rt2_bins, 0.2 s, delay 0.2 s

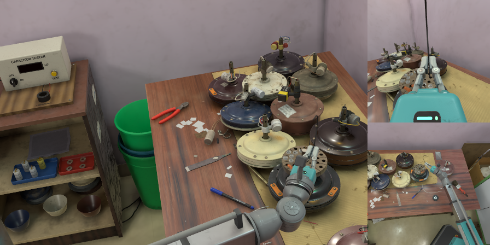R 407 820 974, -15 96 24, 99 16 -1, 1. Camera 820 -99 1811, -55 60 -58, 79 60 -13

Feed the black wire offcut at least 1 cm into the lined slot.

0 128 128 128 128 128 128 255
